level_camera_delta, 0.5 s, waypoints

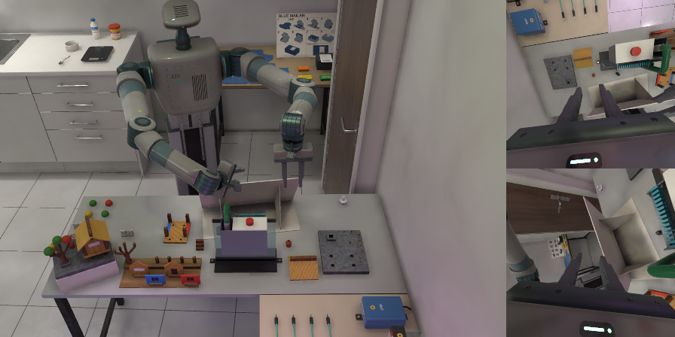R -79 1139 1353, 36 54 76, -38 83 -41, 43. L 119 1093 1254, 3 100 4, -100 3 0, 42. Base. Camera 1491, -1 63 77, 100 2 0

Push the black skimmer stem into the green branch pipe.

R512575492454462489500 L500500500500500500500 B500500500
